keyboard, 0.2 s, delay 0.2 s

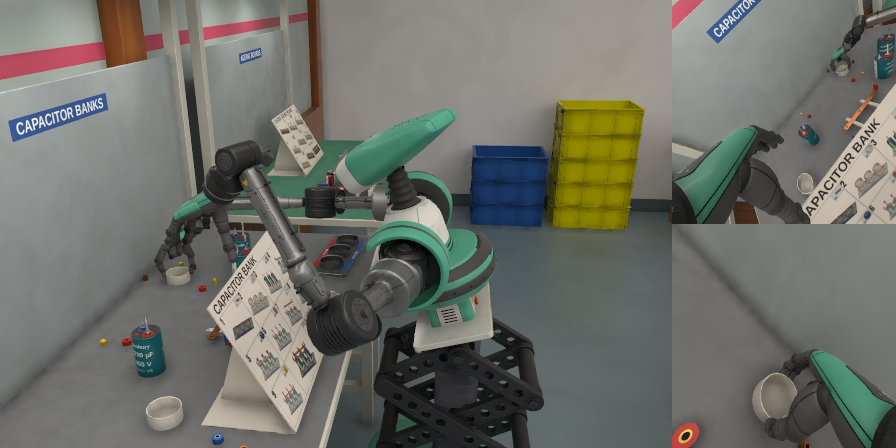R -493 750 1617, -1 100 -1, -100 -1 -9, 62, tips 15 9 124, 24 85 125, 7 85 125, -10 41 58, -21 40 53. L -254 440 1031, 0 100 1, 88 1 -47, 96, tips 15 12 123, 21 -106 124, 4 -106 125, -13 -107 122, -28 -104 102. Base. Camera 784, -1 36 93, 100 3 0

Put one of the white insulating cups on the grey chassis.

R> d6 r41 w1 q4 x15
